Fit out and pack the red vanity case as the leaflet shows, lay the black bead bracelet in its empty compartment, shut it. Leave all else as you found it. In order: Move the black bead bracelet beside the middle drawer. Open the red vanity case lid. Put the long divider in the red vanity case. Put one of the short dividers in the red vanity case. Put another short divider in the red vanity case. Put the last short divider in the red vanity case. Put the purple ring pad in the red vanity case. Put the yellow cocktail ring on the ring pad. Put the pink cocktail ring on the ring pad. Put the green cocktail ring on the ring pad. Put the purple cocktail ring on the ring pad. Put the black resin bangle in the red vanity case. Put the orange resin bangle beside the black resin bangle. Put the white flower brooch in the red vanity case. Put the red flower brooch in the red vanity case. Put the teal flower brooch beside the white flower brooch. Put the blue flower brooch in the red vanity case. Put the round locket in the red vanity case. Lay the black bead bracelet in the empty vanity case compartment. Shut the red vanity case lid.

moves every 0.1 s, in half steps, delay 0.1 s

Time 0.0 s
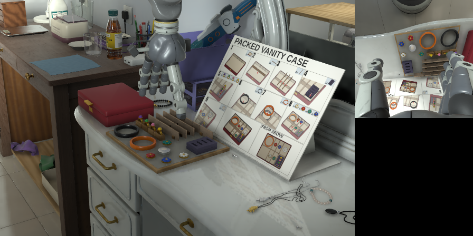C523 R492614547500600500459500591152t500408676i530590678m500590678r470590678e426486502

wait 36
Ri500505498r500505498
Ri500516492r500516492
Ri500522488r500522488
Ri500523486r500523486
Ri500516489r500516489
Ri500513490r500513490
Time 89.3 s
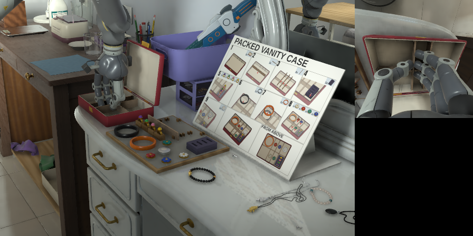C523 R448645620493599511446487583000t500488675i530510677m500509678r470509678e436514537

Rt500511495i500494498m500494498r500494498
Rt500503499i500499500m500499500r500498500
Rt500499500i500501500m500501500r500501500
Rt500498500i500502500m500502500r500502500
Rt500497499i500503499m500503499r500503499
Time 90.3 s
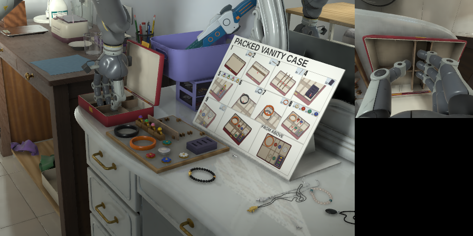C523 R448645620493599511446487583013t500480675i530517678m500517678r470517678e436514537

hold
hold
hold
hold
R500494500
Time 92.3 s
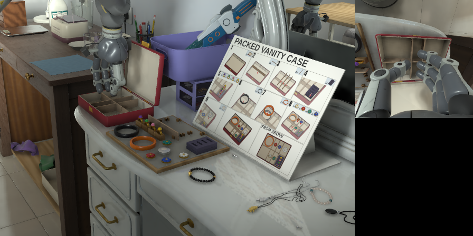C523 R448632620493599511446487583014t500480675i530517678m500517678r470517678e433507533

hold
hold
hold
hold
R523496480498524501500t500502501i500498500m500497500r500497500
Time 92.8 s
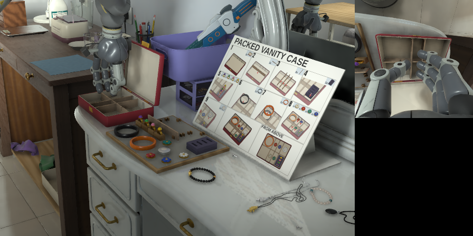C523 R448632620493599511446487583014t500480675i530517678m500517678r470517678e433507533

R545494460494550502500t500502500i500499500m500499500r500498500
R561492444494564502500t500507498i500496499m500496499r500495499
R568492437494574502500t500502499i500499500m500499500r500498499
R571490434492578503500t500508497i500496499m500495499r500495498
R573490433491578501500t500500501i500500501m500499500r500499500
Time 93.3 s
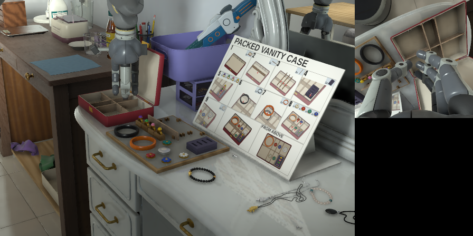C523 R462630606497600509498491600007t500484675i530515677m500515678r470513677e432503528

R571492434491578501500t500505498i500497499m500497499r500497499
R571490434491578501500t500496502i500501501m500502501r500503501
R571492434491578501500
R569498438493574500500t500496502
R552520455494554499500
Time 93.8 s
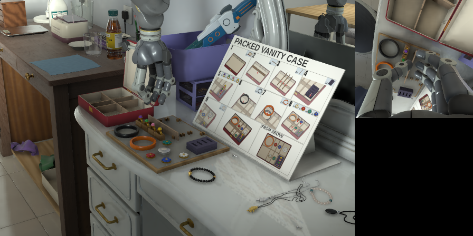C523 R483628588500600502568498573006t500484675i530514678m500514678r470514678e432500525

R530538472496532501500
R512530489497514499500
R503510498499504498500
hold
hold
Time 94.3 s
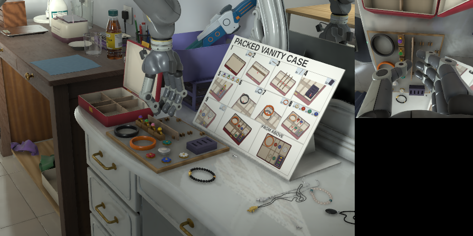C523 R489634583500600500583500556007t500483676i530514678m500514678r470514678e434504527

R500500500
hold
hold
hold
hold
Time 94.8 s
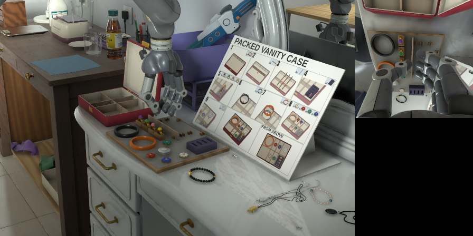C523 R489634583500600500583500556007t500483676i530514678m500514678r470514678e434504527

hold
hold
hold
hold
hold
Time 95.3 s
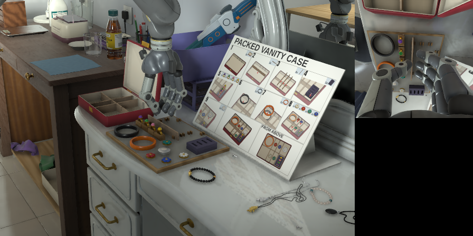C523 R489634583500600500583500556007t500483676i530514678m500514678r470514678e434504527

R499524498
R496546498
R496546498
R499532498
R500516500
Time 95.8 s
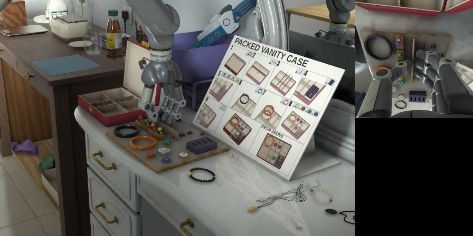C523 R488642582500600500583500556007t500483676i530514678m500514678r470514678e436507529

hold
hold
hold
hold
hold
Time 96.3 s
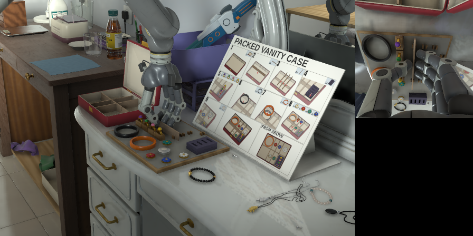C523 R488643582500600500583500556007t500483676i530514678m500514678r470514678e437508530

hold
Rt500505500i500495500m500495500r500496500
hold
Rt500505500i500494500m500495500r500496500
Rt500500499i500499500m500498500r500496500
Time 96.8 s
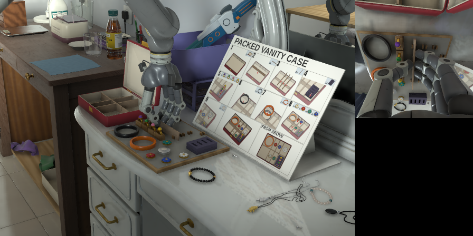C523 R488643582500600500583500556001t500486676i530511679m500511678r470512678e437508530

Rt500501499i500498499r500501500
Rt500507497i500496498m500496498r500498499
Rt500515494i500492497m500493497r500495498
Rt500520491i500490496m500490496r500491496
Ri500489496m500490496r500491496
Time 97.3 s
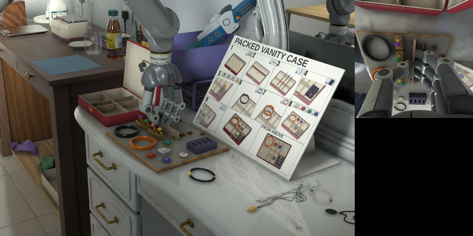C523 R488643582500600500583500556000t500488675i530510678m500510678r470510678e437508530

hold
R500494500i500489495
R500482500
R499470498
R499458498
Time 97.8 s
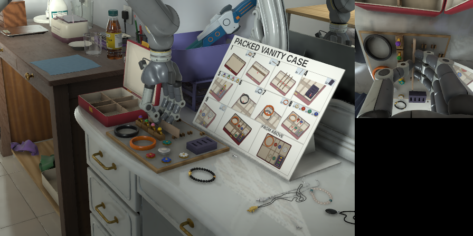C523 R488641583500600500583500556000t500488675i530509678m500510678r470510677e436507529

R500450500e491476480
R500446500
R502454499
R500476500
R500494500
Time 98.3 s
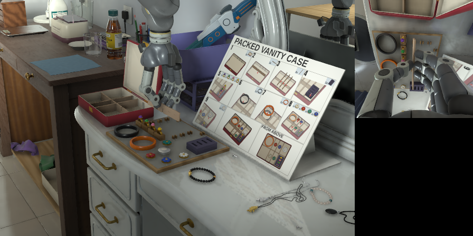C523 R488628582500600500583500556000t500488675i530509678m500510678r470510678e433500524

hold
hold
hold
hold
hold
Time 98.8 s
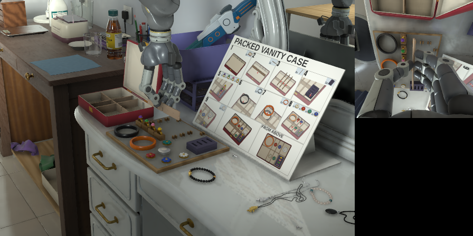C523 R488628582500600500583500556000t500488675i530509678m500510678r470510678e433501524

hold
hold
hold
hold
hold
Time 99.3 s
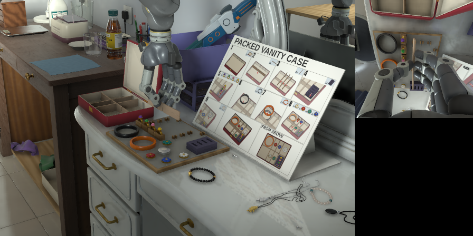C523 R488628582500600500583500556000t500488675i530509678m500510678r470510678e433501525

hold
hold
hold
hold
hold
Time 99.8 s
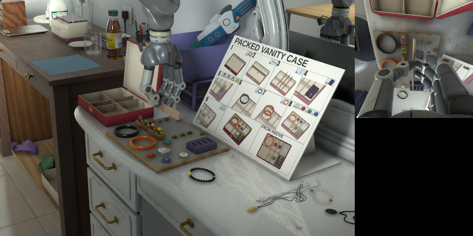C523 R488628582500600500583500556000t500488675i530509678m500510678r470510678e433501524

R481498508502480499500
R460496515503460498500
R446494520502450496500
R444494524502444496500
R442496525502442496500
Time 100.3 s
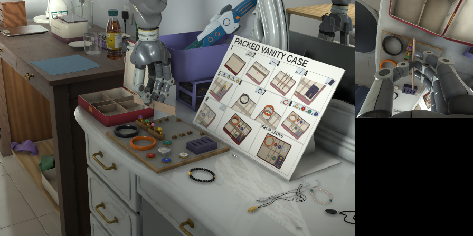C523 R479627586502600502561497579000t500488675i530509678m500510678r470510678e430498523

R442496525502444496500t500517492i500490496m500489495r500490496
R445496526502444496500
R446496527502444496500
R448494531503444498500
R452494535503442498500
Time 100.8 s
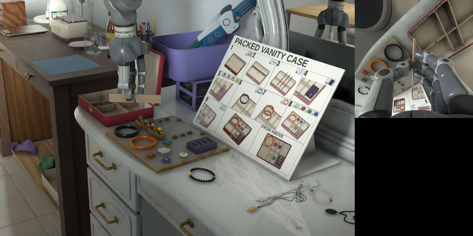C523 R462626595504600507504493600000t500488675i530509678m500510678r470510677e426494522

R461496546503442498500
R470500555503444498500
R481514557504452499500
R488530554504460499500
R495542535503472501500
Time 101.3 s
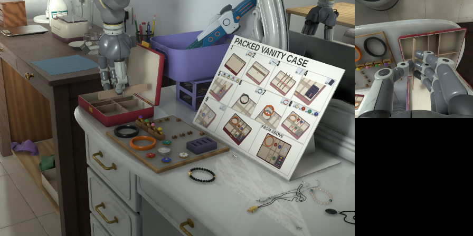C523 R455627608502599511459491591000t500488675i530509678m500510678r470510677e429497525

R495544518500486500500
R498528504502496499500
hold
hold
hold
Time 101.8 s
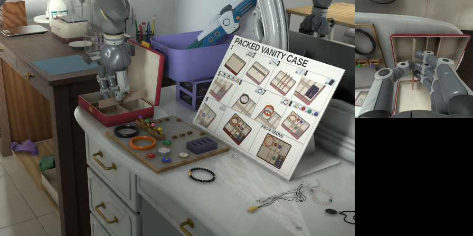C523 R454635611501599512450490586000t500488675i530509678m500510678r470510677e432504529

hold
hold
hold
hold
hold
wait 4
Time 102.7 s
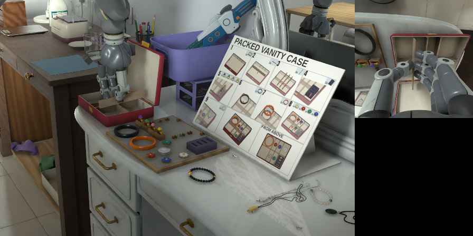C523 R454635611501599512450490586000t500488675i530509678m500510678r470510677e432503529

hold
R498506504500496500500
R496512505500494500500
R498516504
R498514501
R499508498
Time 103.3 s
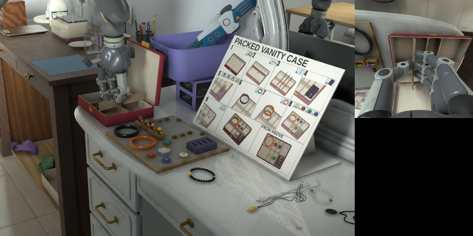C523 R453638612500599512448490585000t500488675i530509678m500510678r470510677e433505531

R496504498
R497506499
R500506500498500501500
R500506500498500504500
R501506502498500504500
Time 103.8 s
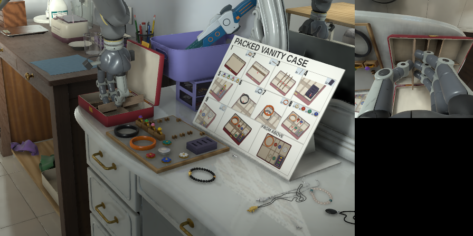C523 R453639612500599511448491585000t500488675i530509678m500510678r470510677e433506531

R503506501496500505500
R503504501496500505500
R502500499498500504500
hold
hold
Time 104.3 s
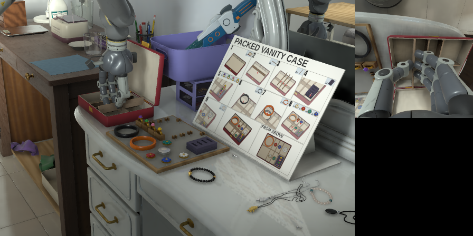C523 R453640612496600508448491585000t500488675i530509678m500510678r470510677e436509532

R500500500
hold
hold
hold
hold
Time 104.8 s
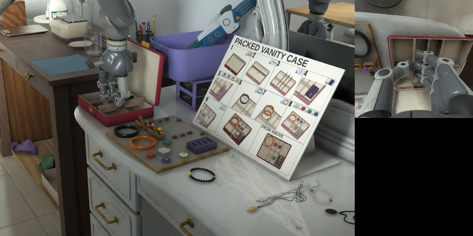C523 R453640612496600508448491585000t500488675i530509678m500510678r470510677e436509532

hold
hold
hold
hold
hold
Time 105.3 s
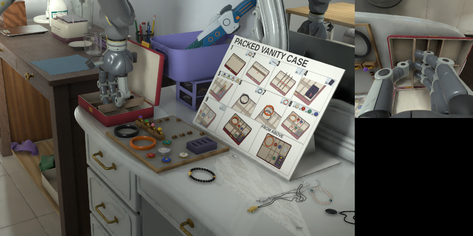C523 R453640612496600508448491585000t500488675i530509678m500510678r470510677e436509532

hold
R500510500
R502518499
R502522499
R500518500501500502500
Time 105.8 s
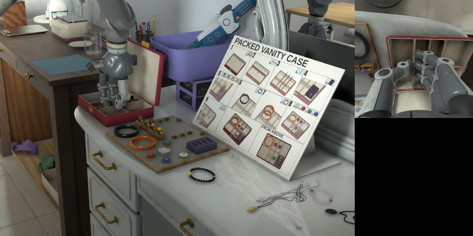C523 R453644612496600508448491585000t500488675i530509678m500510678r470510677e437511533

R500510500
hold
R500500500
hold
hold
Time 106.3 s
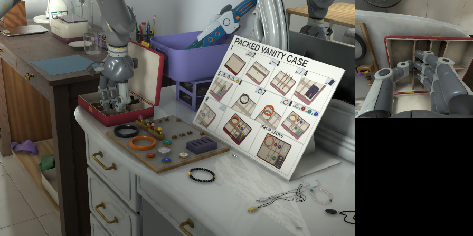C523 R453645612495599509448490585000t500488675i530509678m500510678r470510677e438512533

Rt500512495i500493497m500492497r500493497
Rt500503498i500498499m500498499r500498499
Rt500499500i500501500m500501500r500501500
Rt500498500i500502500m500502500r500502500
Rt500497500i500503500m500503500r500503500
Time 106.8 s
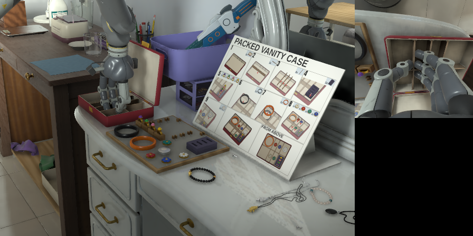C523 R453645612495599509448490585002t500486676i530511678m500511678r470512678e438512533

Rt500496500i500505500m500505500r500504500
Rt500494500i500506500m500506500r500506500
Rt500496500m500504500r500504500
hold
hold
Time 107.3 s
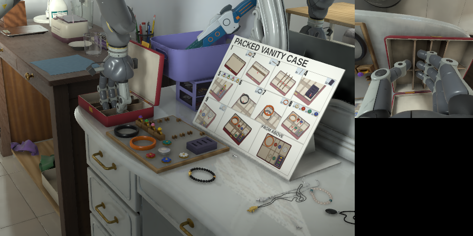C523 R453645612495599509448490585013t500481676i530517678m500517678r470517678e438512533

hold
hold
hold
hold
R500494500
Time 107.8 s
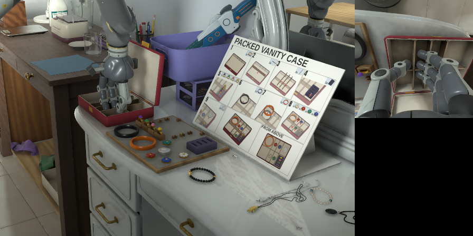C523 R453645612495599509448490585013t500481676i530517678m500517678r470518678e438512533

R500476500
R499456498
R501442497
R500444500
R498466501
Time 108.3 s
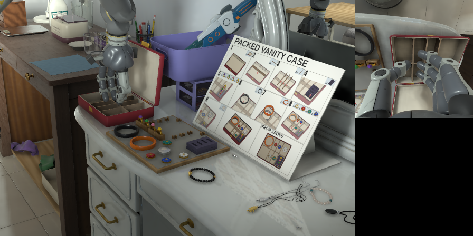C523 R454635612495599509448490585013t500481676i530517678m500517678r470518678e436507530

hold
hold
hold
hold
hold
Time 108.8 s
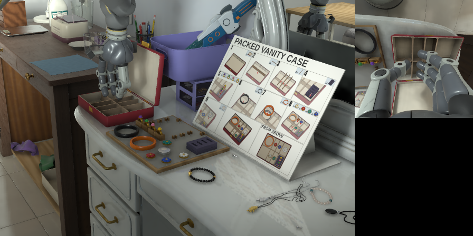C523 R453632612495599509448490585013t500481676i530517678m500517678r470518678e435505529

hold
hold
hold
hold
hold
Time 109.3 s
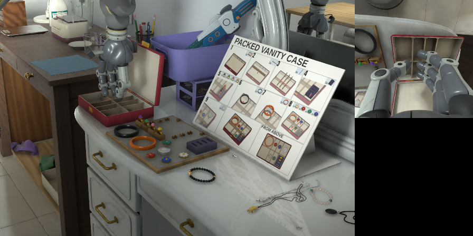C523 R453632612495599509448490585013t500481676i530517678m500517678r470518678e435505529

hold
hold
hold
hold
hold
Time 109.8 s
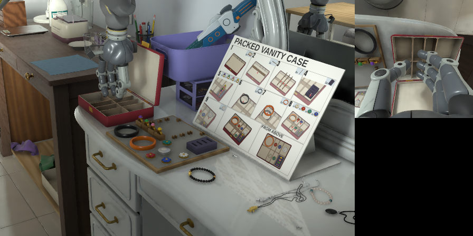C523 R453632612495599509448490585013t500481676i530517678m500517678r470518678e435505529

hold
hold
Rt500492503i500511503m500508502r500511504
Rt500475507i500537506m500529506r500535508
Rt500447506i500571499m500550505r500580495
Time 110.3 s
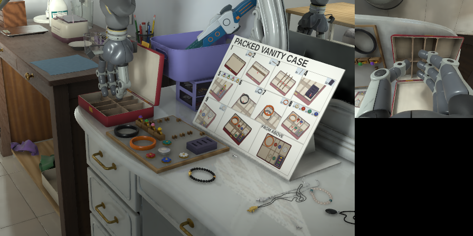C523 R453632612495599509448490585029t500473679i530530682m500526681r470530682e435505529

Rt500437499i500588481m500556499r500583484
Ri500569475m500547494r500561479
hold
Rt500484494i500516488m500513496r500516489
Rt500491496r500512490
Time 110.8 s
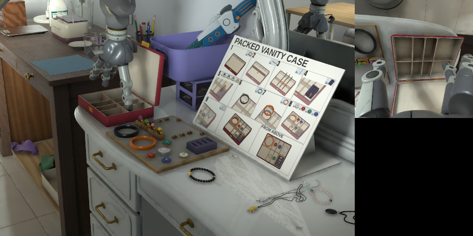C523 R453632612495599509448490585151t500413679i530620662m500588679r470613666e435505529

Rt500495497r500509492
Rt500499499i500503497
R503500498t500503500m500497500r500503498
R523498480499500498500t500511500m500488500
R546496457497498499500t500512500m500488500
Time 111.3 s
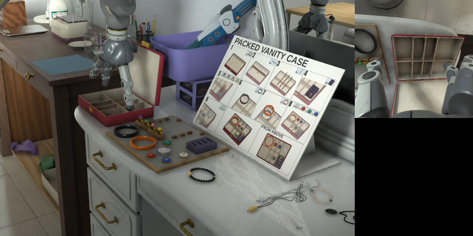C523 R455632610495600508448491585150t500412676i530622660m500585679r470626656e435505528

R565494436497498499500t500510499m500489499
R576494424497498499500t500508499m500489499
R582494418496498498500t500507500m500489500
R583494419496498498500t500506500m500488500
R583494419496498498500t500507500m500487500
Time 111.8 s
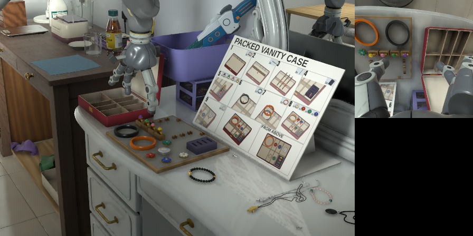C523 R476630590497600506446493584118t500425676i530622660m500567678r470625657e441502516

R583492419496498498500t500507499m500488500
R583492419496498498500t500508499m500488500
R583494419496498498500t500508499m500487500
R583496419496500498500t500509500m500488500
R583494419496500498500t500510500m500488500
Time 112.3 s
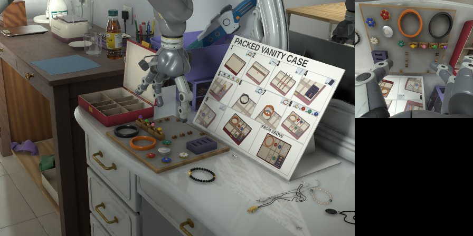C523 R497629569498600503444497583091t500435675i530622660m500549678r470625657e446503506

R580496421496498498500t500510500m500495500
R576504426496498498500t500510500m500495500
R553524447t500510500m500496500
R527540472499500498500t500512500
R507532493t500512500m500498500
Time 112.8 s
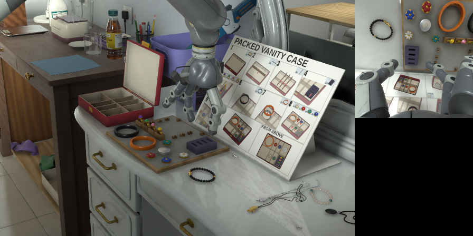C523 R516632551499600500443499582068t500448676i530622660m500540678r470625657e453507498

Rt500503500i500503498m500493499r500499501
R498500501499500498500t500502500i500503497m500499500r500499500
R500500500t500503500m500497500
Rt500511499i500497502m500489498r500498502
Rt500501500i500501499m500501500r500503497
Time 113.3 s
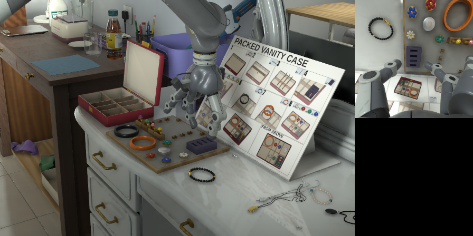C523 R517634551500600500443500582052t500458676i530623658m500534677r470620661e454509498

Rt500501500m500505500r500504497
Rm500508501r500505496
hold
Rr500502498
hold
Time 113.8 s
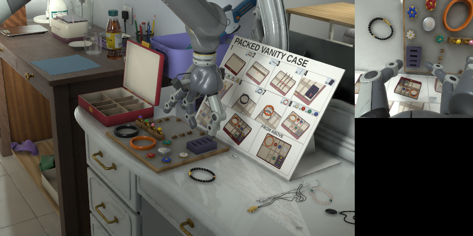C523 R517634551500600500443500582055t500459676i530624657m500538678r470623658e454509498

Rr500502498
hold
Rr500503497
hold
hold
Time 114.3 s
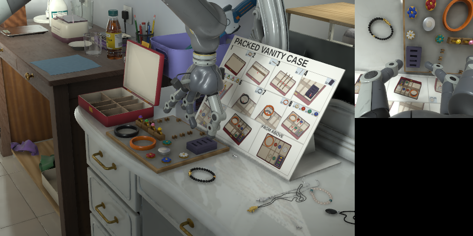C523 R517634551500600500443500582055t500459676i530624657m500538678r470622659e454509498

hold
R502524499
R502548499
R502548499
R500530500
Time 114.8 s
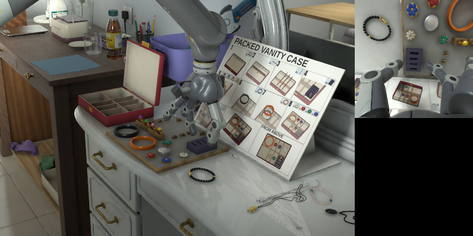C523 R517641550500600500443500582055t500459676i530624657m500538678r470622659e456512499

R500512500
hold
hold
hold
hold
